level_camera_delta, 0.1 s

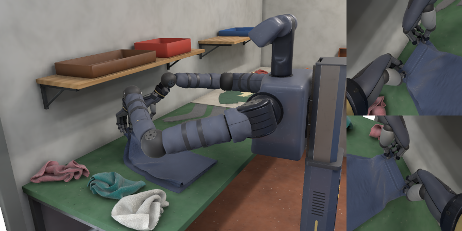R -144 525 1471, -1 100 0, -100 -1 -3, 0, tips 15 55 117, 23 58 126, 3 57 125, -13 52 122, -28 52 109. L -217 526 1365, -1 100 0, 46 0 -89, 0, tips 14 -53 118, 22 -61 127, 2 -58 126, -13 -51 122, -27 -52 109. Base. Camera 647, -2 32 95, 100 5 0

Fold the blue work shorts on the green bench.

R516486490500500500500t506521486i497474488m501488494r501499499l500500500 L514486486500500500500t506475483i498529487m502516492r500501500l500500500 B500500500
